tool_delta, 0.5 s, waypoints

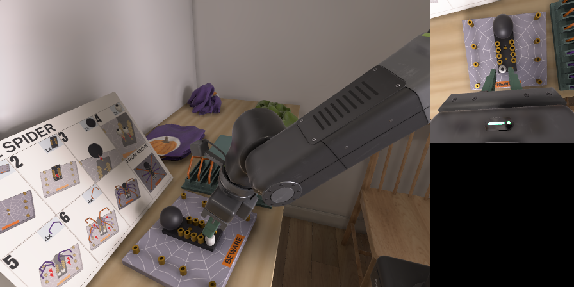R -13 377 351, -34 93 16, 44 0 90, 27. Base. Camera 459, -1 48 88, 100 2 0

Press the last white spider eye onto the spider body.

R518584464497501514507 B500500500
